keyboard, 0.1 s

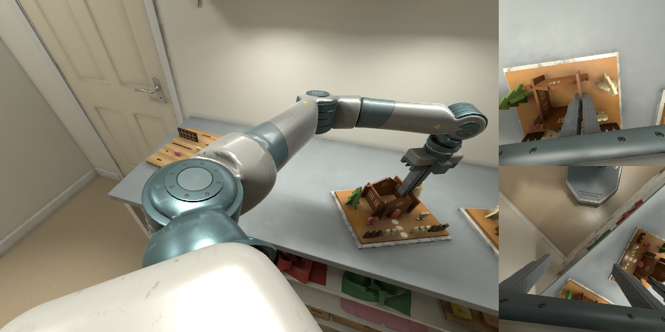R 517 304 87, 0 100 0, -36 0 93, 128. L 504 516 428, 0 100 -1, 99 0 10, 5. Base. Head 69 43. Camera 604, 0 68 73, 100 0 0

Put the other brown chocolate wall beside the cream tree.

L> f2 x5
